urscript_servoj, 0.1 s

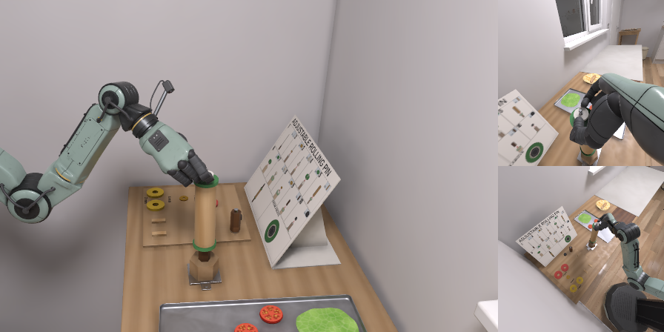R joints 28 38 109 -24 -96 72, 669 -383 1088, 66 -11 -74, -16 -99 0, 15, tips 23 32 129, 23 78 131, 8 53 76, -13 51 68. Torso joints 564. Camera 192 -1276 1643, 49 74 -46, 85 -52 6
servoj([0.4875, 0.6624, 1.8982, -0.4111, -1.6782, 1.2550])
rq_move(222)
set_thumb([0.023, 0.032, 0.129])
set_index([0.023, 0.078, 0.131])
set_middle([0.008, 0.053, 0.076])
set_ring([-0.013, 0.051, 0.068])
set_torso([0.564])

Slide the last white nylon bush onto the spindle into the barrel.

servoj([0.4876, 0.6539, 1.8964, -0.4108, -1.6689, 1.2588])
rq_move(255)
set_thumb([0.022, 0.037, 0.127])
set_index([0.024, 0.071, 0.128])
